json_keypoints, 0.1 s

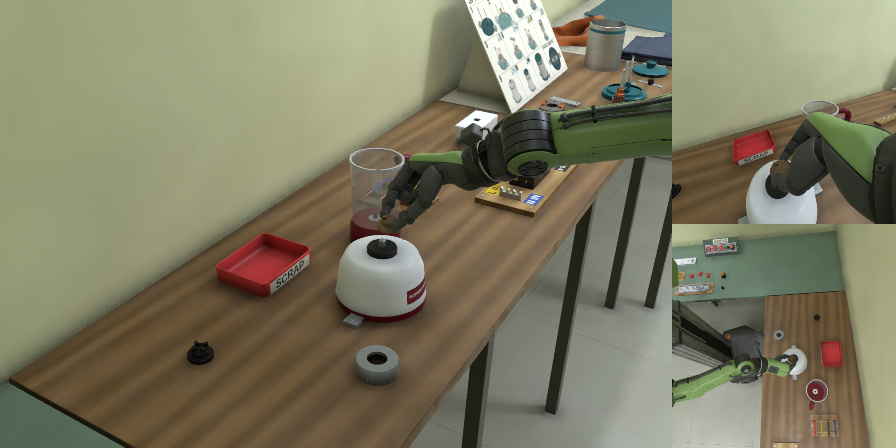R 437 -352 138, 52 37 -77, 62 -78 4, 11, tips 16 28 124, 15 64 126, 7 44 68, -10 41 60. Base. Camera 219 592 656, 27 -83 -48, -95 -30 0
{"arm": {"points": [374.2, -397.0, 229.9, 427.1, -340.3, 137.1, 446.4, -364.4, 138.4], "thumb": [15.8, 28.0, 124.3], "index": [15.0, 64.1, 125.7], "middle": [6.7, 43.8, 67.6], "ring": [-9.8, 41.3, 59.9]}, "base": [0.0, 0.0, 0.000]}

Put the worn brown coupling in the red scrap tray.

{"arm": {"points": [358.7, -416.0, 237.7, 410.8, -358.8, 145.4, 424.5, -373.3, 146.3], "thumb": [16.2, 32.4, 123.3], "index": [15.4, 58.6, 124.5], "middle": [6.6, 43.7, 67.1], "ring": [-9.8, 41.3, 60.0]}}
